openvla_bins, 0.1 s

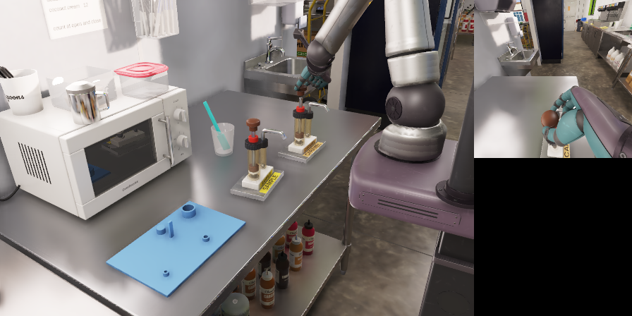R 217 -238 1334, -42 49 77, 72 -34 61, 20, tips 15 22 125, 15 70 125, 7 45 64, -10 42 57, -22 41 52. Base. Camera 660, -3 -89 -46

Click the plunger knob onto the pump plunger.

128 131 128 128 128 128 13 128 128 128 128 128 128 128 128 128 128 128 128 128 128 128 128 128 128
